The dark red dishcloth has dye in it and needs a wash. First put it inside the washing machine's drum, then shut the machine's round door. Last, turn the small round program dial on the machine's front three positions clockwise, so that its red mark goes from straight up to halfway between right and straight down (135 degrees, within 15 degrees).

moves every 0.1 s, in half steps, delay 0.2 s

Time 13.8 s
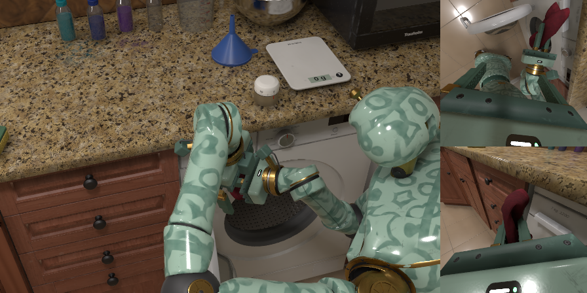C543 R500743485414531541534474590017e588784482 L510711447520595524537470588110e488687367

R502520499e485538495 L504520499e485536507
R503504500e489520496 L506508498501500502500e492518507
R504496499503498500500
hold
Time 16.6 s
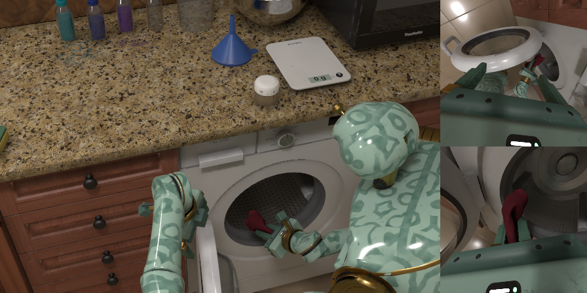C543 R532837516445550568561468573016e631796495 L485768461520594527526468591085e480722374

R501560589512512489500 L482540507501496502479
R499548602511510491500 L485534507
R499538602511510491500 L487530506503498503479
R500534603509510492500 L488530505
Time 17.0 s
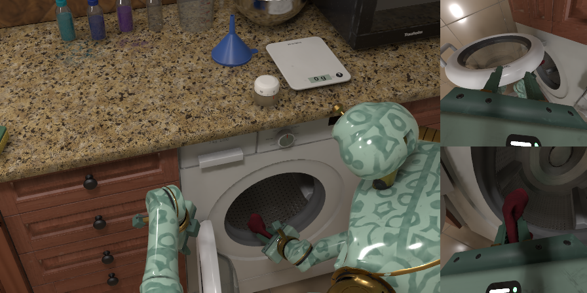C543 R533853533455546576564457564016e622796500 L481778463518594528524468591039e481727376

R500532606508510491500 L488532505501498502482
R501528608508510491500 L488532505501498502500
R505522607506510489500 L491532505501498502500
R508518607504510489500 L491530505501498502500
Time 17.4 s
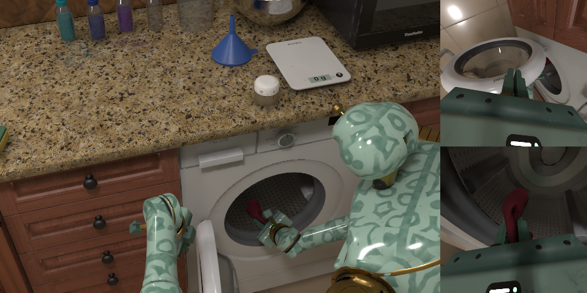C543 R532860556462543582565449557016e611794507 L478785464517594530524467591000e481731377

R508514604502510487500 L491532505501498502500
R511508591501510489500 L493530504
R513502576499510490500 L495524504500498503500
R512500553501506492500 L498516504
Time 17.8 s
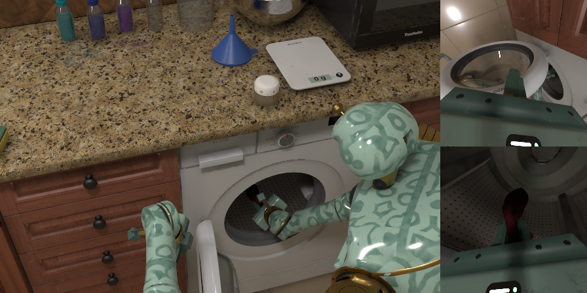C543 R533864579471544585564443551016e597790514 L476793465515594531523466591000e482734378

R509498532500504494540 L498510501501500502500
R505496515500502497540
R501496504502502499540
R502498499500500500532
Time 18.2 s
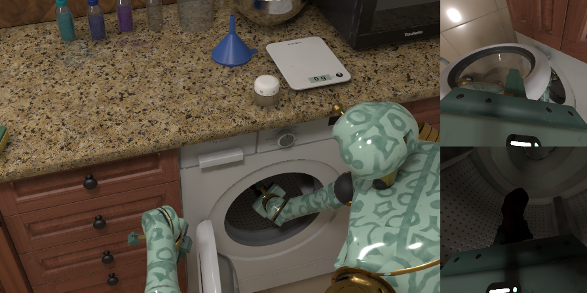C543 R535864589477545586564440549047e591786517 L476796466514594531523467591000e482736378

R500498497500500500500
hold
hold
hold
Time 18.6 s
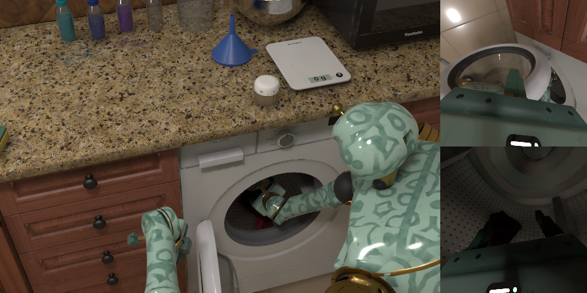C543 R535864589477545586564440548088e591786517 L476796466514594531523466591000e482736378

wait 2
R500498497
R504498480504496499500
R510496462510492496500
R517490435516486494500e569526485
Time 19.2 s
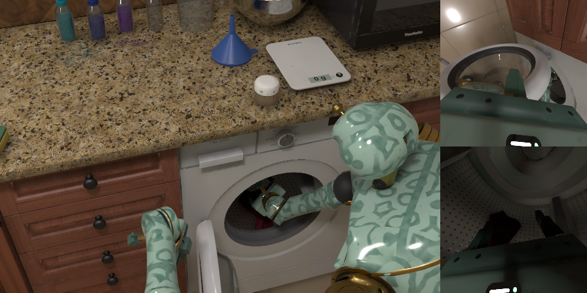C543 R535864589477545586563439548088e593787516 L476796466514594531523466591000e482736378

R525484412522482492500
R532480400522480492500
R537474399522478492500
R540470399520478493500
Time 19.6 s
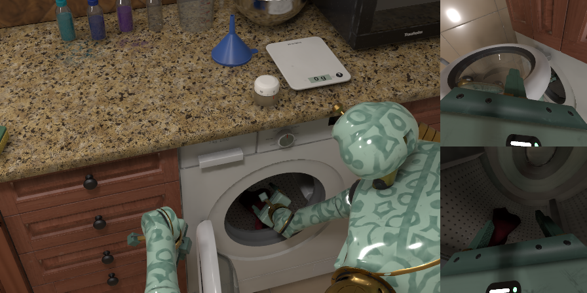C543 R540862573469536588555431547088e610793512 L476796466514594531523466591000e482736378

R541466398520480493500
R544462401518480493500 L500498500
R546460404516480491500
R546456412516480491500e570488492 L510498502
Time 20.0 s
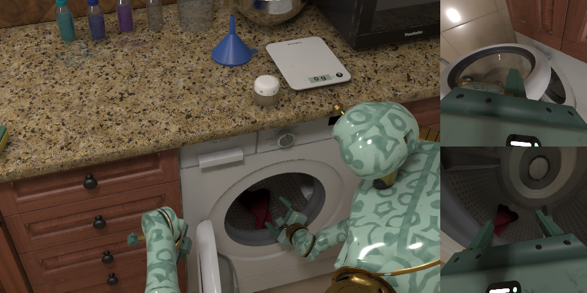C543 R547857554459527587545423545088e624794507 L476796466514594531523466591000e482736378

R542454421518480493500 L524500503500502497500
R540452436516480494500 L549500505501506492500
R540448449516482494500 L572498506501508489500
R546436455519480491500 L577498507499510487500
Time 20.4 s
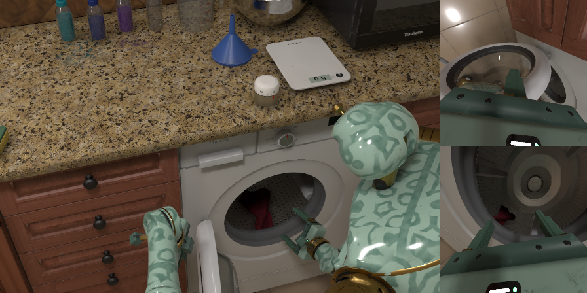C543 R558847533447520582532415541088e643790505 L479796467516594531523466591000e482736379

R553422454521476490500 L580500507501510486500
R557414456522476489500e566444543 L583498513501512486500
R558414454522476489500 L577498515502510487500
R560414453524476487500 L575500519504510489500
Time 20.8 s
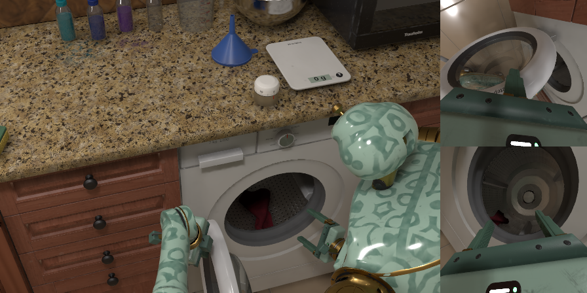C543 R568833523436514575520408534088e657781511 L495796468527592530526463589000e483739380

R559416449524478487500 L573500524505508488500
R557422440523480490500 L573498529505508488500
R557430432522480492476 L569498533505508490500
R559434425522480492500e529460512 L565498539506506492500
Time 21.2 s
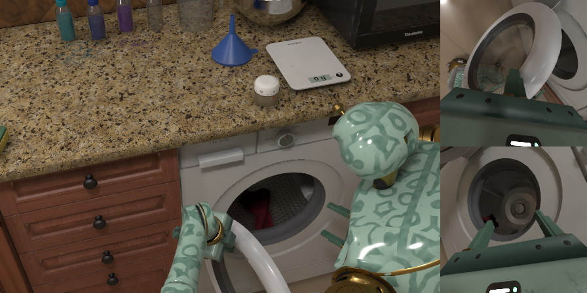C543 R581815513425510566506403522088e668768518 L511796473537588530529458586000e484743386

R555436420522478492460e522466510 L566498546509504492500
R538446416522474494500 L568498557512504492500
R516458417520474496466 L570498572513504491500
R477486440516480494500 L565498581515502493500
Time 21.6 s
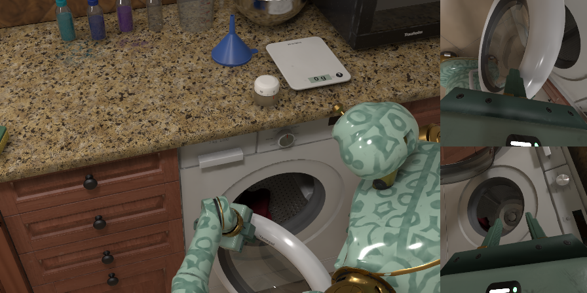C543 R593801497416507555497400507028e673761520 L525796482543584533530452583000e487748395

R444516472511488491500 L557498583515498495500
R430548514507502486500 L539498575514496498500
R434564546502516485500 L526500557510496499500
R463550567502522485500 L510502521507498499500
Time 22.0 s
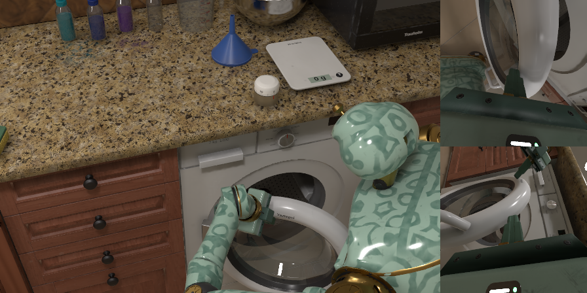C543 R586800487411507546491400497000e670767517 L538796499548578541528443577000e494753408

R493526577502524485500e494500508 L501504489503500500510
R514510583505528485500e503488513 L495506467500502500509e493512471
R521506591507532483500 L494508457496502498534
R519502598508534482500 L492508454
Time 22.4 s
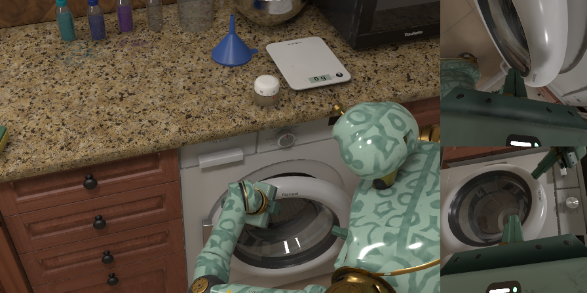C543 R580809502421515560479402497000e668769517 L540796502548576544527440575009e494754407

R513500600510532481500 L493506456496502498540
R505500597510532484500 L494508457494502500532
R499498591509530486500e487510506 L494508460494502500522
R499498572506522489500 L495504470
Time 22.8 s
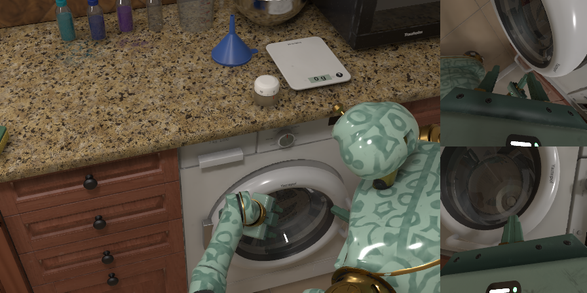C543 R583810523440519578466406497000e669768518 L539798492549577541527442576076e492755400

R496498554506514492500 L497502479
R496498544505510496500
R494498542
R498500525
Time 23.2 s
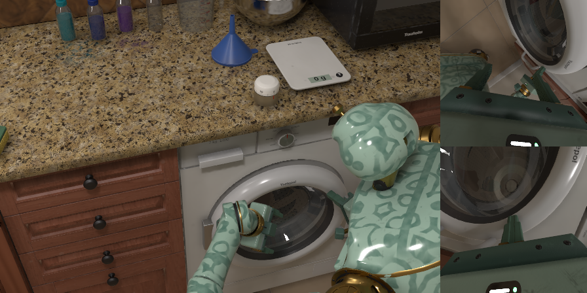C543 R582810535452519586459409497000e667769519 L538799486549577540528443577087e491755395

R498500525 L500500503
R497500524
L501500502
R497500521 L500500500
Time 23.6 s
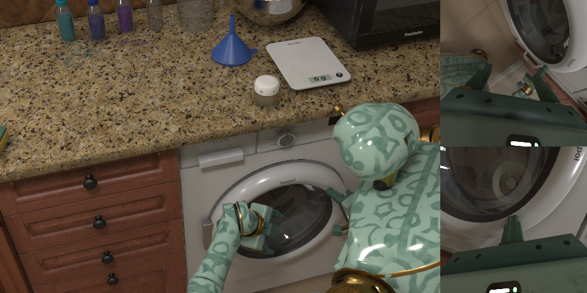C543 R582810536452519586459409498000e667769519 L538799486549577539528443577087e491755396

R496496511503502500500
R493488495504502499500
R484470469506502498500
R476454442509502495523 L500498500
